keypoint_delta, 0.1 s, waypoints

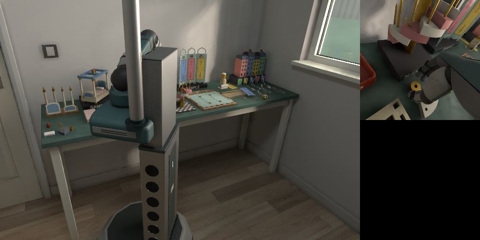R -107 645 1724, -26 96 13, 56 4 83, 37, tips 15 21 124, 21 73 125, 4 73 125. Base. Camera 1479, 1 45 89, 100 -3 0

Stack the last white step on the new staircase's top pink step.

R500512500504501503499500496t500500500i500500500m500500499 B500500500
